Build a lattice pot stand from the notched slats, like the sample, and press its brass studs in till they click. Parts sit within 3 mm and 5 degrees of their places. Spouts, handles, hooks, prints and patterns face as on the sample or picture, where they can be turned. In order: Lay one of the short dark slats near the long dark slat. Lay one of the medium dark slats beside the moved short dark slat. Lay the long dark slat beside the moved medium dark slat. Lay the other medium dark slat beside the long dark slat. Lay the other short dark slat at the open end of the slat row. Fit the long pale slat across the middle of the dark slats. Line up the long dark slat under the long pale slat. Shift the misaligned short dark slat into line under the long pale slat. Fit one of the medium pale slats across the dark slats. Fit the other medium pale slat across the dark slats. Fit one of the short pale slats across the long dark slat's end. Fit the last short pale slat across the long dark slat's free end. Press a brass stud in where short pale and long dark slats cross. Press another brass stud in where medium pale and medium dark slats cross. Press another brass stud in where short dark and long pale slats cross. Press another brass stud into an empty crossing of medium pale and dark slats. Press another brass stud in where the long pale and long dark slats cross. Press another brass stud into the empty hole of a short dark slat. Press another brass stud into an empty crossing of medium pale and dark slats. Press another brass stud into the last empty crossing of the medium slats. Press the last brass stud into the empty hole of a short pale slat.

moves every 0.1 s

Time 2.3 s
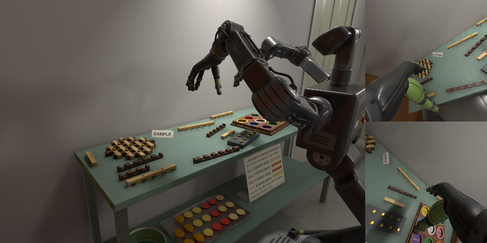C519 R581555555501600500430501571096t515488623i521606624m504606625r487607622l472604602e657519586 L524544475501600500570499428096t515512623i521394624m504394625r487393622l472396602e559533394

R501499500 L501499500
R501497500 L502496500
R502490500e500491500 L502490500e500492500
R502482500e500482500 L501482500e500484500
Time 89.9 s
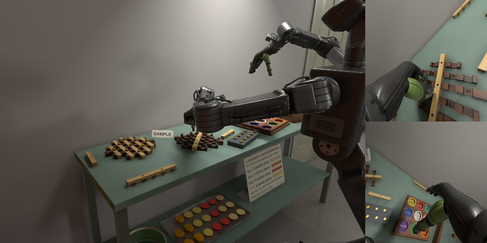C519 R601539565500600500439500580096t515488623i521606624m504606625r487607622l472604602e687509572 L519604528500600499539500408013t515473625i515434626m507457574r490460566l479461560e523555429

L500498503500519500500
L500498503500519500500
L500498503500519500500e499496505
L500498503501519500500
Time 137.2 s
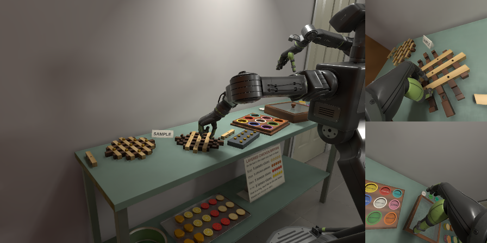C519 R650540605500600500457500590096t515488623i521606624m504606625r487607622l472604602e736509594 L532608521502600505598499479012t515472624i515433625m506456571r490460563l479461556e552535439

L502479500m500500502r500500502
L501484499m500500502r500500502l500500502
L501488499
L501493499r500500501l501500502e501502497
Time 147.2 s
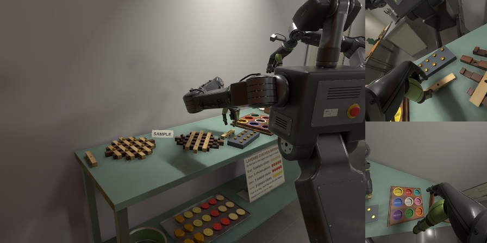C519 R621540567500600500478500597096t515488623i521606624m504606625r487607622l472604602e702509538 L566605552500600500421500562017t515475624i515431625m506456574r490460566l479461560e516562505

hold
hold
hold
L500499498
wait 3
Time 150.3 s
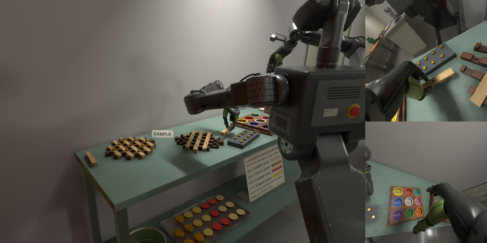C519 R621540568500600500478500597096t515488623i521606624m504606625r487607622l472604602e702509538 L566608552500600500420500561005t515467624i516438625m507456565r491459557l479459552e517563505

L481483476500489500500
L472489466499485500500m500499498r499499499l500499499e463497460
L468495460499482500500e461495451
L468500461499482500500
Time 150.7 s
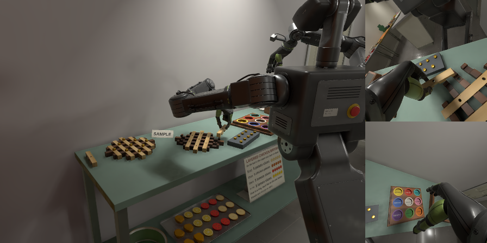C519 R621539567500600500478500597096t515488623i521606624m504606625r487607622l472604602e702509538 L554604538500600500408500540006t515467624i516438625m507455562r490458556l478459551e501561488

L472504465499484500500t501493498r500498499
L479507473499488500500
L487508482500492500500
L494506491500495500500
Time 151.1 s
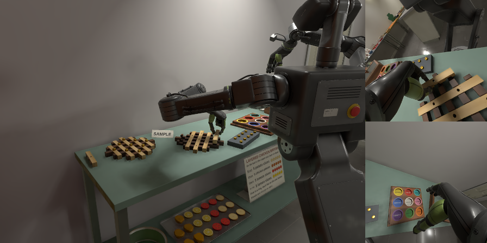C519 R621539567500600500478500597096t515488623i521606624m504606625r487607622l472604602e702509538 L546607528500600499403500525006t515467624i516438625m507455562r490457556l478458551e493560470

L498502497
hold
L501499499
hold
hold
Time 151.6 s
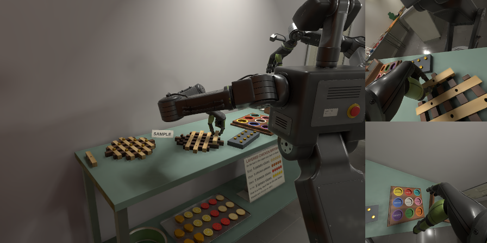C519 R621540568500600500478500597096t515488623i521606624m504606625r487607622l472604602e702509538 L545608527500600499403500523006t515467624i516438625m507455562r490457556l478458551e492560469

L500502501497499501500
L499505502495498501500
L500507501496498501500
L501508500
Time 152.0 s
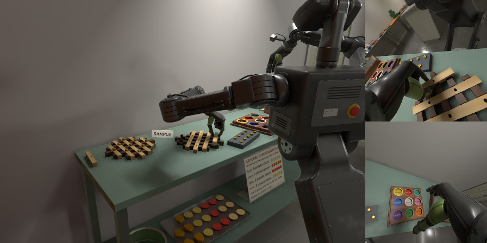C519 R621540568500600500478500597096t515488623i521606624m504606625r487607622l472604602e702509538 L544611528499600494402500521006t515467624i516438625m507455562r490457556l478458551e493561471

L500506499
hold
L501499499
hold
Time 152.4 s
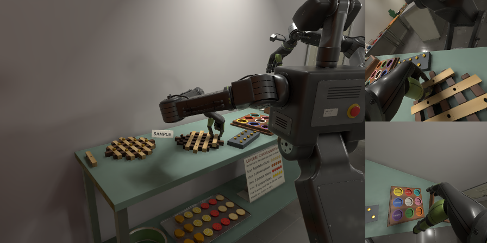C519 R621540567500600500478500597096t515488623i521606624m504606625r487607622l472604602e702509538 L544612528499600494402500521006t515467624i516438625m507455562r490457556l478458551e493561471

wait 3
L501499499
L501501499
L501504500
L501506500
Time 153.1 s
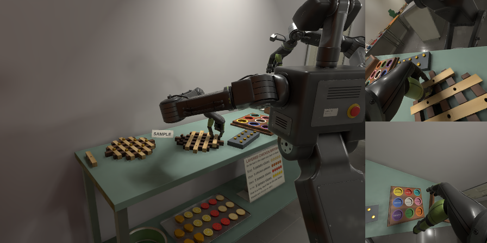C519 R621540567500600500478500597096t515488623i521606624m504606625r487607622l472604602e702509538 L544613528499600494402500521006t515467624i516438625m507455562r490457556l478458551e493562471

L501506499
L501505499
hold
hold
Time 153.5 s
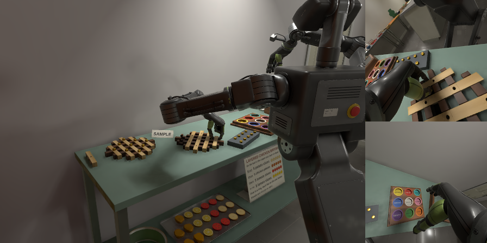C519 R621540567500600500478500597096t515488623i521606624m504606625r487607622l472604602e702509538 L545615528499600494402500521006t515467624i516438625m507455562r490457556l478458551e494563471

hold
Lt500496499i500503499
Lt501500500i500501500
Lt500502500i500498500
Lt500503500i500497500
hold
Lt500502500i500499500m500500501r500501501l500500501
L501497499t500502500i500499500m500501505r500502504l500501504
L501492499t500502500m500502507l500501503
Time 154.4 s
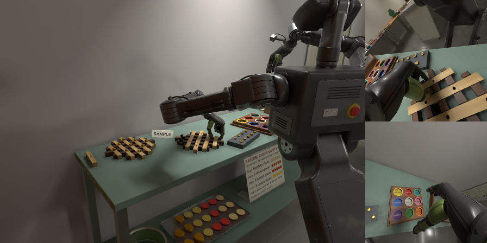C519 R621540567500600500478500597096t515488623i521606624m504606625r487607622l472604602e702509538 L545615528499600494402500521011t515471624i515435625m507455564r490458557l478459552e494563471

L500484499m499501508r500501506l501502505
L501477499l500500503
L497476498500497500500t500503500i500497500m500500504r500500504l500500503
L490481495500491500500
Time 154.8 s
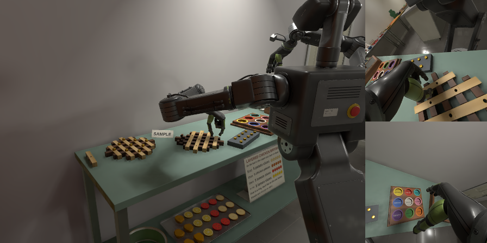C519 R621540568500600500478500597096t515488623i521606624m504606625r487607622l472604602e702509538 L544607528499600494402500519013t515473624i515433625m506457572r490459563l478460557e493560470

L484487492501486500500m500500502r500500502l501500501
L480490491501482500500l501500501
L479492490500481500500
L478494490500481500500r500501501l500501501
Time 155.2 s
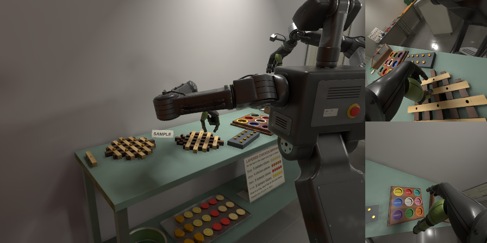C519 R621539567500600500478500597096t515488623i521606624m504606625r487607622l472604602e702509538 L535603524500600494400500494016t515475624i516431625m506457574r490459565l479460558e489555458

L478495491501481500500
L478495491501481500500
L479495490500481500500
L479496490500481500500
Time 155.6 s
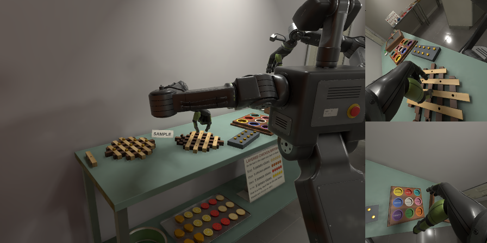C519 R621540567500600500478500597096t515488623i521606624m504606625r487607622l472604602e702509538 L526601521502600495405500469016t515475624i516431625m506457574r490460566l478461559e487548444

L478496490500481500500
L478497490501481500500
L478497490501481501500
L478497490500481501500
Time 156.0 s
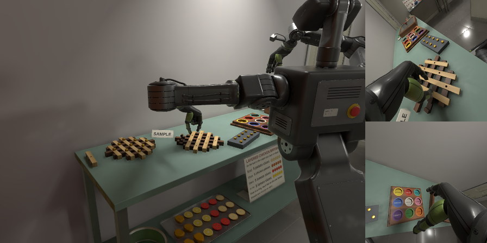C519 R621540567500600500478500597096t515488623i521606624m504606625r487607622l472604602e702509538 L515600516503600496420500440016t515475624i516431625m506457574r490460566l478461559e488539433

L478496490500481500500
L479497490500482500500e506485478
L479497490500482500500e506488481
L478497490501481501500
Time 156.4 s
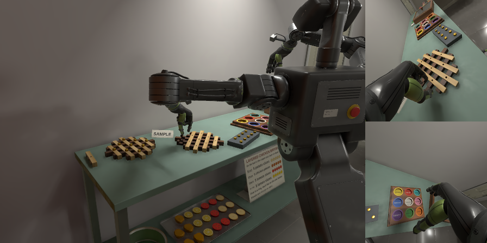C519 R621540567500600500478500597096t515488623i521606624m504606625r487607622l472604602e702509538 L505599512504600497440500420016t515475624i516431625m506457574r490460566l478461559e490532424

L478497490501481501500
L479498490500481500500
L478498490500481500500
L478498490500481501500
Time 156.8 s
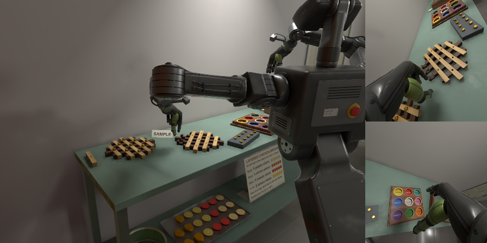C519 R621540567500600500478500597096t515488623i521606624m504606625r487607622l472604602e702509538 L495599509504600498465500406016t515475624i516431625m506457574r490460566l478461559e493526417

L479498490500481501500
L479498490500481501500
L478498490500481501500
L478498490500481501500
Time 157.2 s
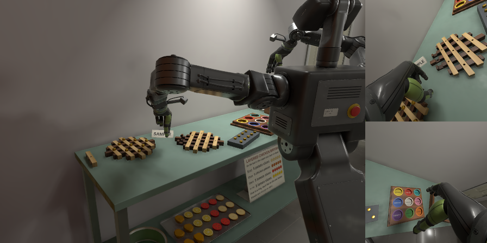C519 R621540567500600500478500597096t515488623i521606624m504606625r487607622l472604602e702509538 L485599505504600499494500400016t515475624i516431625m506457574r490460566l478461559e496521413

L484498493500486500500
L493498497501494500500
hold
L501498499500500501500
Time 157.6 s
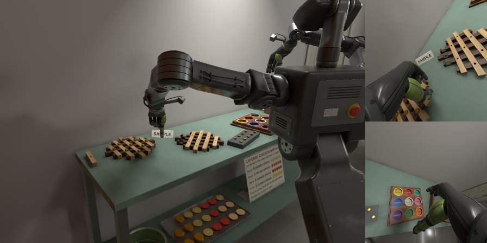C519 R621540567500600500478500597096t515488623i521606624m504606625r487607622l472604602e702509538 L480598503504600501507500400016t515475624i516431625m506457574r490460566l478461559e497518412

hold
hold
L492499496500492500500
L483499492500484500500
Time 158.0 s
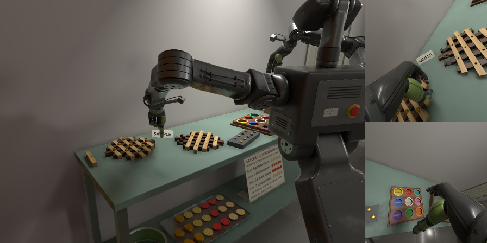C519 R621540567500600500478500597096t515488623i521606624m504606625r487607622l472604602e702509538 L480598503503600500508500400016t515475624i516431625m506457574r490460566l478461559e498517412

L479498490500481501500
L478498491500481501500
L478498491500481501500
L478498491500481500500
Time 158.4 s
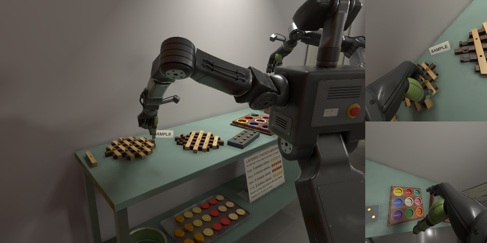C519 R621539567500600500478500597096t515488623i521606624m504606625r487607622l472604602e702509538 L469598498502600501539500408016t515475624i516431625m506457574r490460566l478461559e499510415

L478498491500480500500
L478499491500480501500
L478498490500481501500
L478498490500481500500
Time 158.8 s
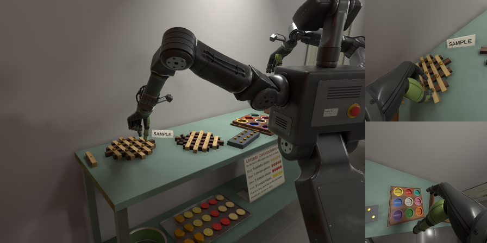C519 R621540568500600500478500597096t515488623i521606624m504606625r487607622l472604602e702509538 L459598494502600501564500423016t515475624i516431625m506457574r490460566l478461559e500505419

L479499490500480500500
L479499490500480501500
L478499490500481501500
L478500491500481500500
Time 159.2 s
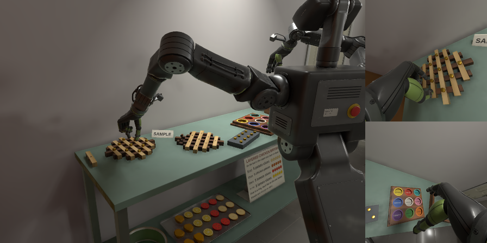C519 R621540567500600500478500597096t515488623i521606624m504606625r487607622l472604602e702509538 L448599490501600501584500445016t515475624i516431625m506457574r490460566l478461559e498508419

L479500491500481500500
L479499490500481501500
L479499490500481501500
L479500490500481500500
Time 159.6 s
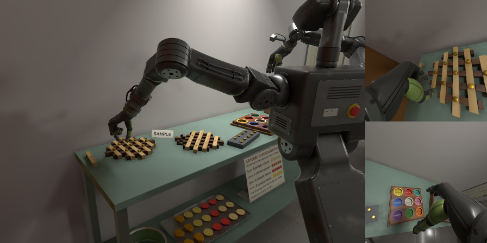C519 R621540567500600500478500597096t515488623i521606624m504606625r487607622l472604602e702509538 L438599486501600501596500471016t515475624i516431625m506457574r490460566l478461559e496512421

L479501491500481500500
L479501491500481500500
L479500491500481500500
L479500490499481500500
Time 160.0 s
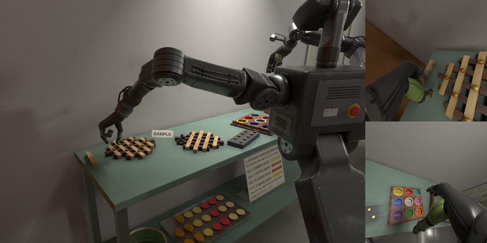C519 R621540567500600500478500597096t515488623i521606624m504606625r487607622l472604602e702509538 L428600483501600501600499500016t515475624i516431625m506457574r490460566l478461559e493518424

L479501490499481501500
L478501491500481501500
L478501491500482500500
L479502491500482500500
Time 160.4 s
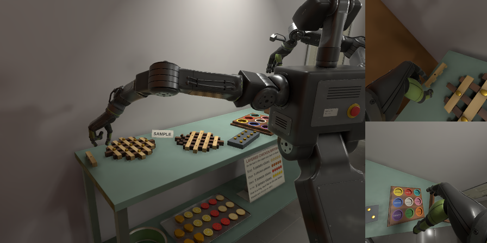C519 R621540567500600500478500597096t515488623i521606624m504606625r487607622l472604602e702509538 L419601479500600501597500526016t515475624i516431625m506457574r490460566l478461559e489528429

L481504491500482500500
L482504491499484500500
L486505493499487500500
L492506495500491501500
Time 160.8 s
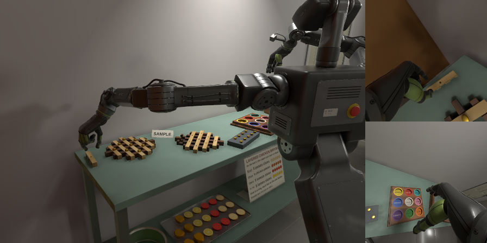C519 R620540567500600500478500597096t515488623i521606624m504606625r487607622l472604602e702509538 L410603476501600500587499549016t515475624i516431625m506457574r490460566l478461559e487543435

L497503497500495501500
hold
L501498499
hold
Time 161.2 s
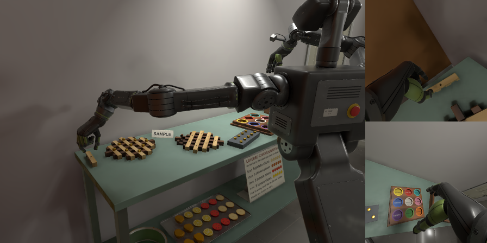C519 R621540567500600500478500597096t515488623i521606624m504606625r487607622l472604602e702509538 L409605475500600500584500555016t515475624i516431625m506457574r490460566l478461559e487546437

hold
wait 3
L503498500
hold
hold
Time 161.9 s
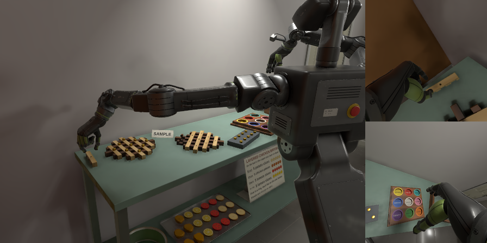C519 R621540567500600500478500597096t515488623i521606624m504606625r487607622l472604602e702509538 L409605475500600500584500555016t515475624i516431625m506457574r490460566l478461559e487545437

L501498499
hold
L501499500
L502507501
L503515502
L503519502
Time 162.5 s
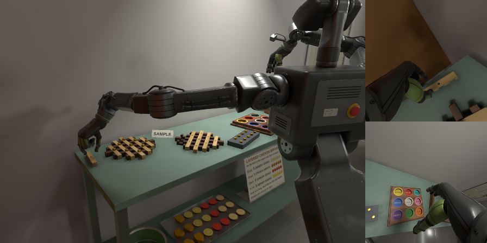C519 R621540567500600500478500597096t515488623i521606624m504606625r487607622l472604602e702509538 L409607476500600500584500555016t515475624i516431625m506457574r490460566l478461559e487547438

L502518500
L501513499
L501509499
hold
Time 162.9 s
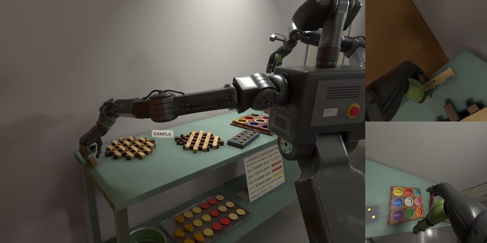C519 R620540567500600500478500597096t515488623i521606624m504606625r487607622l472604602e702509538 L409615476500600500584500555016t515475624i516431625m506457574r490460566l478461559e487550439

hold
hold
Lt500489500i500511500
hold
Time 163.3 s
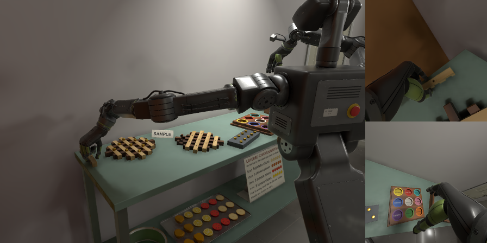C519 R621540567500600500478500597096t515488623i521606624m504606625r487607622l472604602e702509538 L409616476500600500584500555008t515470624i515436626m506457574r490460566l478461559e488551439

Lt500497500i500504500
Lt501496498i501504498m500500499r500500499
Lt501492497i501508497m500500497r500500497l501500497
Li501507498
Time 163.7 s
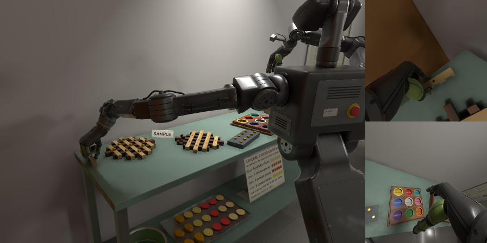C519 R621540567500600500478500597096t515488623i521606624m504606625r487607622l472604602e702509538 L409616476500600500584500555005t515468624i516439625m506457573r490460565l478461558e487551439

Lm500500497r500500497
Lm500500497r500500497l501499498
Lm500500497l501499498
Lm500500497r500500497l500499498
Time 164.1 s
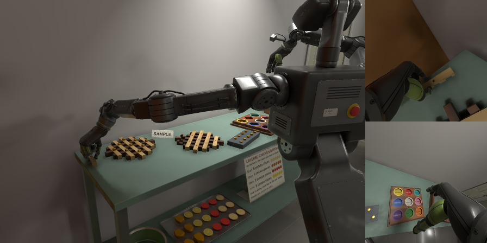C519 R621540567500600500478500597096t515488623i521606624m504606625r487607622l472604602e702509538 L409616476500600500584500555005t515467624i516438625m506457568r490460560l479460554e488551439

hold
L501497499m500500497r500499497l500500498
L501493499
L502486499m500500497r500499498l500499498
L502479499
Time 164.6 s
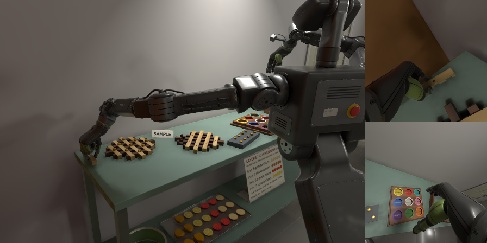C519 R620540567500600500478500597096t515488623i521606624m504606625r487607622l472604602e702509538 L409613476500600500584500555005t515467624i516438625m507456565r490459558l479459552e487549439

L508475503500502500500
L520476510501505501500m500499499r500499499l500499499
L532480517501508501500
L542484522501510500500
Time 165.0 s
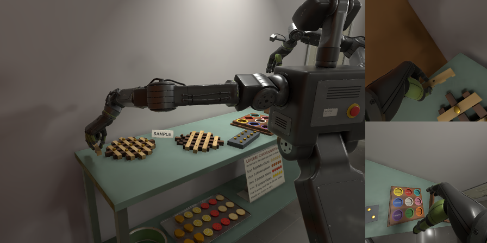C519 R620540567500600500478500597096t515488623i521606624m504606625r487607622l472604602e702509538 L417604480499600501587500549006t515467624i516438625m507456563r490458556l478458551e488539433

L548489525501511500500i501507498r499499499
L550492526501512500500
L550494526501512500500
L549495526501512500500
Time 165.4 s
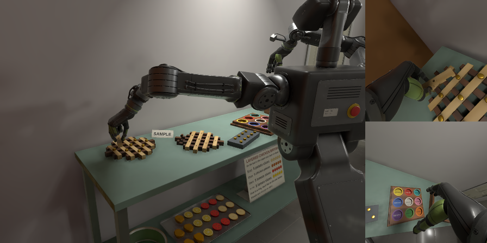C519 R621540568500600500478500597096t515488623i521606624m504606625r487607622l472604602e702509538 L438600492499600502594501533006t515467624i516438625m507455563r490457556l478458551e489528430

L549497526501512499500
L549497526501512499500
L549498526501512500500
L549500526501512500500
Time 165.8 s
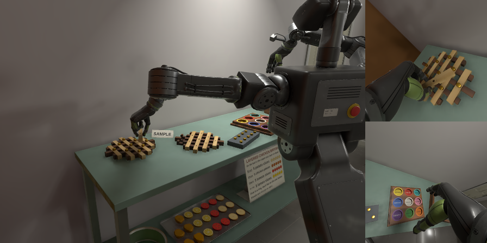C519 R621540567500600500478500597096t515488623i521606624m504606625r487607622l472604602e702509538 L459600503499600503599500515006t515467624i516438625m507455563r490457556l478458551e489531431

L549501526501512500500
L549502527501512500500
L549504527501512500500
L548505526501511499500
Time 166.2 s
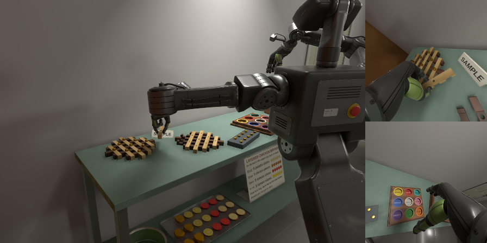C519 R621540567500600500478500597096t515488623i521606624m504606625r487607622l472604602e702509538 L480601515500600505600500497006t515467624i516438625m507455563r490457556l478458551e487547437

L546507524501511499500
L543509523501511500500
L536511518501509500500
L526512513500506500500e505519516
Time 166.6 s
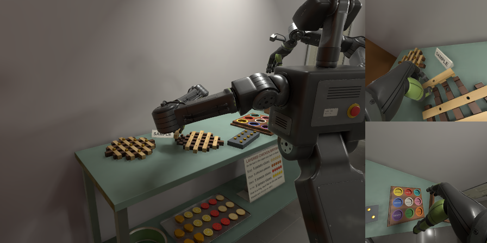C519 R621540568500600500478500597096t515488623i521606624m504606625r487607622l472604602e702509538 L498605525501600506598500482006t515467624i516438625m507455563r490457556l478458551e490564448

L515509507500503500500
L506504502
hold
hold
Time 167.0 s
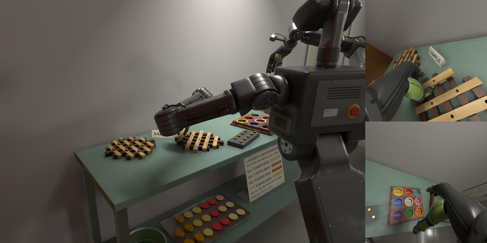C519 R621539567500600500478500597096t515488623i521606624m504606625r487607622l472604602e702509538 L502608527501600506598500479006t515467624i516438625m507455563r490457556l478458551e491566451

hold
L501499500
hold
L502500499500501500500
L503503499
L503506499
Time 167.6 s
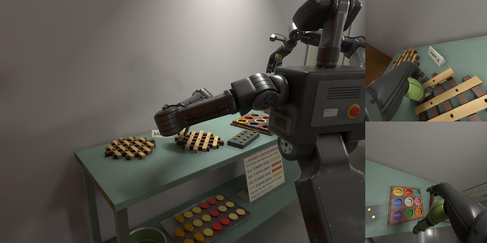C519 R621540567500600500478500597096t515488623i521606624m504606625r487607622l472604602e702509538 L503609527502600506598500478006t515467624i516438625m507455563r490457556l478458551e491567450

L502508500
L501507500
hold
L502500499
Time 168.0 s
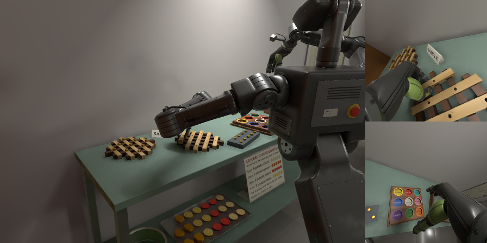C519 R621540567500600500478500597096t515488623i521606624m504606625r487607622l472604602e702509538 L503612527502600506598500478006t515467624i516438625m507455563r490457556l478458551e492568450

hold
hold
hold
hold
L500500499
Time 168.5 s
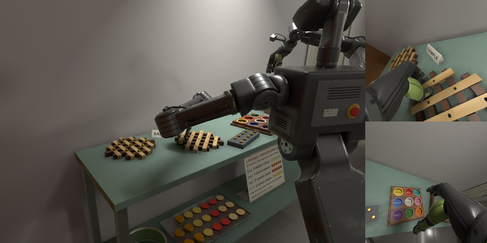C519 R621540567500600500478500597096t515488623i521606624m504606625r487607622l472604602e702509538 L503612527502600506598500478006t515467624i516438625m507455563r490457556l478458551e492568450

L500503499
L500506499
L501506500
L501505500
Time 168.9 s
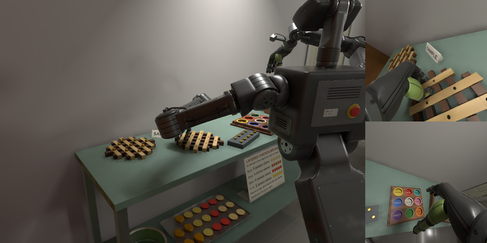C519 R621540567500600500478500597096t515488623i521606624m504606625r487607622l472604602e702509538 L503615527502600506598500478006t515467624i516438625m507455563r490457556l478458551e492569450

hold
L501500499
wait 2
Lt500497499i500504499
L501499499t500501500i500501500
Lt500502500i500498500
Lt500502500i500497500
hold
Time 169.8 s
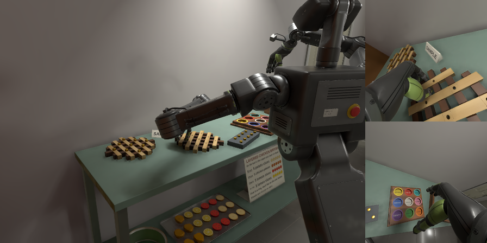C519 R621540567500600500478500597096t515488623i521606624m504606625r487607622l472604602e702509538 L503616527502600506598500478009t515470624i516436625m507455563r490457556l478458551e492569450

Lm500500501r500500501l500500501
L501496499t500501500i500499500m500500504r500500503l500502504
L501491499t500502501i500499500m500501504r501503505l501503504
L501484499m500501507r500502506l501501503
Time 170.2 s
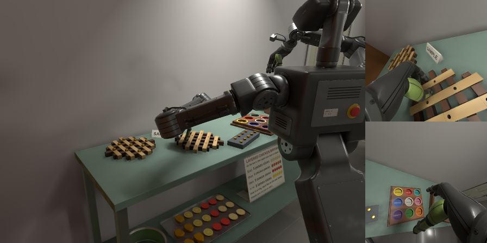C519 R621540567500600500478500597096t515488623i521606624m504606625r487607622l472604602e702509538 L503613527502600506598500478011t515472624i515434625m507456567r490460560l478460554e492568450

L502477499m500500505r500501503
L502472500t500501500m500499504r500500502l500500502
L501470500m500500502r500500502
L501477499m500500502l500500502
